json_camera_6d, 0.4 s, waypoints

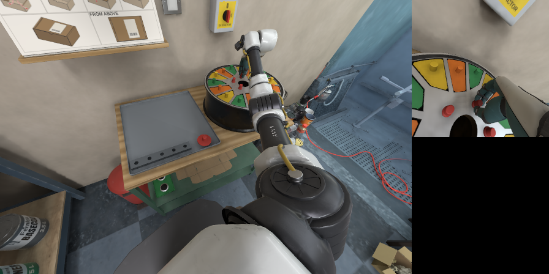R 205 -350 766, -6 61 79, -8 -80 60, 7, tips 15 36 124, 24 60 125, 6 57 125, -10 43 56, -22 42 51. Base. Head -40 49. Camera 1371, 5 -60 -80
{"arm": {"position": [0.205, -0.350, 0.766], "rotation": [-0.995, 0.028, -0.091, -0.078, -0.796, 0.601], "gripper": 0.007, "thumb": [0.015, 0.036, 0.124], "index": [0.024, 0.060, 0.125], "middle": [0.006, 0.057, 0.125], "ring": [-0.010, 0.043, 0.056], "little": [-0.022, 0.042, 0.051]}, "base": [0.000, 0.000, 0.000], "head": [-0.690, 0.851]}

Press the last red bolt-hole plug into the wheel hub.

{"arm": {"position": [0.203, -0.340, 0.778], "rotation": [-0.995, 0.028, -0.091, -0.078, -0.796, 0.601], "gripper": 0.000, "thumb": [0.015, 0.048, 0.121], "index": [0.022, 0.053, 0.122], "middle": [0.006, 0.052, 0.123], "ring": [-0.010, 0.043, 0.056], "little": [-0.021, 0.042, 0.051]}, "base": [0.000, 0.000, 0.000], "head": [-0.689, 0.851]}
